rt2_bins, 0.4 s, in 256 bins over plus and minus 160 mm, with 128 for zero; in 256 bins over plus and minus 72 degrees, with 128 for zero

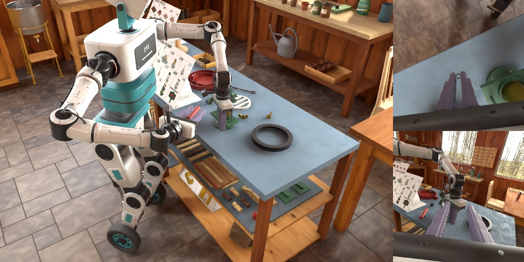R 443 -219 338, 16 98 -14, 99 -16 0, 40. L 478 50 86, 1 -1 -100, -58 81 -1, 12. Base. Camera 785 -1251 1037, -26 77 -59, 95 31 -1

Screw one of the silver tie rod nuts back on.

0 128 128 128 128 128 128 176 129 138 173 128 129 170 255 128 128 128
